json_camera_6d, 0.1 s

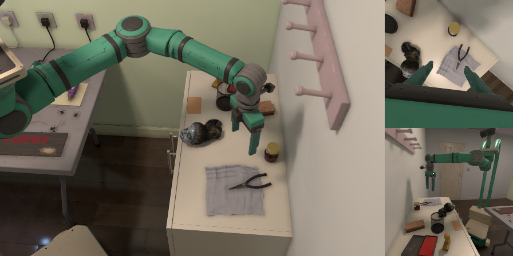R 172 38 1232, 4 63 77, 43 69 -59, 101. Camera 1160, -1 -64 -77
{"arm": {"position": [0.172, 0.038, 1.232], "rotation": [0.902, -0.357, 0.241, 0.429, 0.688, -0.585], "gripper": 0.101}}

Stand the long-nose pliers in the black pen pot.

{"arm": {"position": [0.207, 0.073, 1.244], "rotation": [0.926, -0.327, 0.190, 0.373, 0.708, -0.600], "gripper": 0.097}}
